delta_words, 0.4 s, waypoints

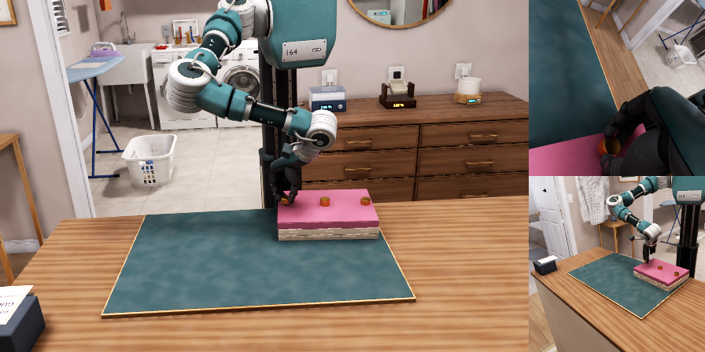R 30 524 1095, 0 100 0, -73 0 69, 16, tips 14 28 124, 24 59 125, 6 58 125, -10 43 56, -22 41 51. Base. Camera 1495, -2 39 92, 100 4 0

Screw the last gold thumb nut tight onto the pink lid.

R left 1 down 3 near 1 close 15t503515496i498491497m499494497r500500500l501499501 B500500500
